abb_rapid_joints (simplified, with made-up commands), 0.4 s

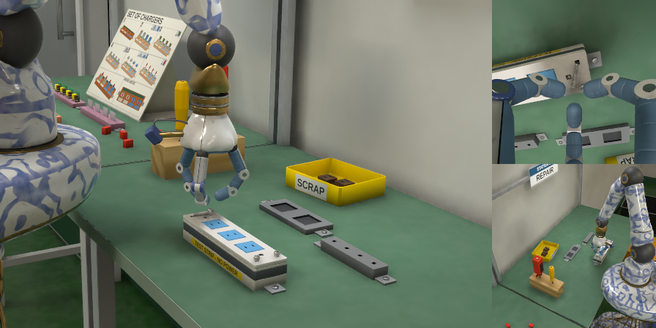R joints 66 27 11 136 -15 19 -64, 236 -258 67, 0 1 -100, 93 37 0, 23, tips 0 -19 132, 17 10 133, -17 10 133. Torso joints 589. Base. Camera -674 -937 467, 80 53 -28, 56 -83 3
MoveAbsJ [66.0,26.6,11.1,136.1,-14.8,18.9,-63.8], v10, fine, tool0;
g_MoveTo 22.5;
Set_thumb [0.0,-18.8,132.4];
Set_index [16.9,10.0,132.6];
Set_middle [-16.6,9.9,132.8];
Set_torso [588.7];
Set_base [0.0,0.0,0.0];

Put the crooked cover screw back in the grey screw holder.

MoveAbsJ [66.3,28.2,11.4,135.6,-17.0,18.0,-66.5], v20, fine, tool0;
g_MoveTo 19.4;
Set_thumb [0.0,-18.1,133.0];
Set_index [15.4,9.1,132.8];
Set_middle [-15.3,9.0,132.9];
